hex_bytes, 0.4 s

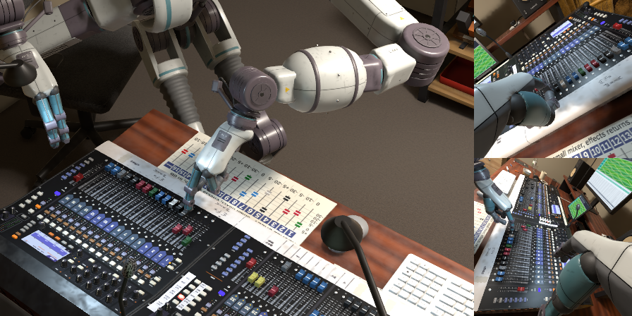R -424 1103 1252, 0 100 0, 49 0 -87, 119, tips 21 -14 152, 30 130 154, 6 130 155. L -73 1284 1207, 1 100 0, 59 -1 80, 0, tips 44 -96 117, 40 -135 149, 7 -50 80. Camera 1378, -2 70 71, 100 2 0

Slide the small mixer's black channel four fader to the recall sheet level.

8028008008008007FF00080080080080080080080080080083288B7738008007FFFFF8008008008007F7802800800800
